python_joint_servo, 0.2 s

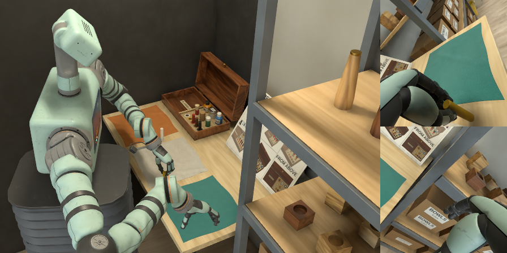R joints 34 81 -44 135 63 -73 81, 400 -259 202, 0 0 -100, 99 17 0, 81, tips 13 -10 103, 18 89 104, 3 90 105. L joints 14 47 -53 135 34 -80 64, 297 117 75, 1 0 -100, -85 53 -1, 4, tips 11 -29 104, 17 -49 106, 3 -43 104. Torso joints 297. Base. Camera 313 -1149 1218, 5 81 -59, 100 -6 0
right.servo_j([0.597, 1.410, -0.765, 2.358, 1.108, -1.280, 1.417])
right.gripper.move(0.081)
right.move_thumb(0.013, -0.010, 0.103)
right.move_index(0.018, 0.089, 0.104)
right.move_middle(0.003, 0.090, 0.105)
left.servo_j([0.242, 0.828, -0.924, 2.350, 0.592, -1.394, 1.109])
left.gripper.move(0.004)
left.move_thumb(0.011, -0.029, 0.104)
left.move_index(0.017, -0.049, 0.106)
left.move_middle(0.003, -0.043, 0.104)
torso.move(0.297)
base.move(0.000, 0.000, 0.000)

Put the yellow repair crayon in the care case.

right.servo_j([0.597, 1.408, -0.766, 2.357, 1.106, -1.280, 1.417])
left.servo_j([0.260, 0.881, -0.872, 2.404, 0.673, -1.438, 1.145])
left.gripper.move(0.000)
left.move_thumb(0.014, -0.040, 0.101)
left.move_index(0.017, -0.038, 0.102)
left.move_middle(0.004, -0.043, 0.104)
